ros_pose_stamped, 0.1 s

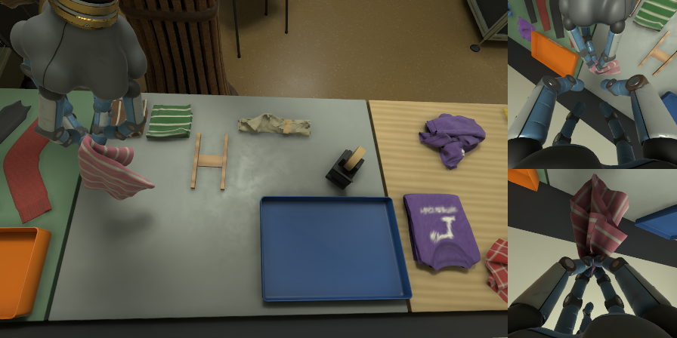R 636 -16 316, 87 22 -44, 1 89 46, 3, tips 0 -11 180, 13 2 181, 0 12 181, -10 -2 183. L 662 39 431, 14 -39 -91, -92 29 -27, 50, tips 0 35 179, 35 0 179, 0 -35 179, -35 0 179. Base. Camera 890 266 800, -37 7 -93, 1 100 7
right_pose: {position: {x: 0.6361, y: -0.0163, z: 0.3159}, orientation: {x: 0.126, y: 0.839, z: 0.203, w: 0.488}}
right_gripper: {position: 0.0033}
right_thumb: {thumb_x: 0.0000, thumb_y: -0.0107, thumb_z: 0.1804}
right_index: {index_x: 0.0131, index_y: 0.0023, index_z: 0.1814}
right_middle: {middle_x: 0.0001, middle_y: 0.0122, middle_z: 0.1808}
right_ring: {ring_x: -0.0099, ring_y: -0.0022, ring_z: 0.1829}
left_pose: {position: {x: 0.6617, y: 0.0391, z: 0.4307}, orientation: {x: 0.558, y: -0.802, z: 0.206, w: 0.054}}
left_gripper: {position: 0.0503}
left_thumb: {thumb_x: 0.0000, thumb_y: 0.0349, thumb_z: 0.1788}
left_index: {index_x: 0.0348, index_y: -0.0001, index_z: 0.1788}
left_middle: {middle_x: 0.0000, middle_y: -0.0350, middle_z: 0.1791}
left_ring: {ring_x: -0.0348, ring_y: 0.0003, ring_z: 0.1788}
base: {forward: 0.0000, left: 0.0000, turn_left: 0.000}

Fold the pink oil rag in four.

right_pose: {position: {x: 0.6360, y: -0.0162, z: 0.3160}, orientation: {x: 0.126, y: 0.839, z: 0.204, w: 0.489}}
right_gripper: {position: 0.0000}
right_thumb: {thumb_x: 0.0000, thumb_y: 0.0175, thumb_z: 0.1611}
right_index: {index_x: -0.0283, index_y: -0.0004, index_z: 0.1505}
right_middle: {middle_x: 0.0001, middle_y: -0.0269, middle_z: 0.1514}
right_ring: {ring_x: 0.0327, ring_y: 0.0000, ring_z: 0.1513}
left_pose: {position: {x: 0.6617, y: 0.0392, z: 0.4307}, orientation: {x: 0.558, y: -0.802, z: 0.206, w: 0.054}}
left_gripper: {position: 0.0505}
left_thumb: {thumb_x: 0.0000, thumb_y: 0.0351, thumb_z: 0.1786}
left_index: {index_x: 0.0355, index_y: 0.0000, index_z: 0.1790}
left_middle: {middle_x: -0.0002, middle_y: -0.0355, middle_z: 0.1790}
left_ring: {ring_x: -0.0347, ring_y: 0.0003, ring_z: 0.1788}
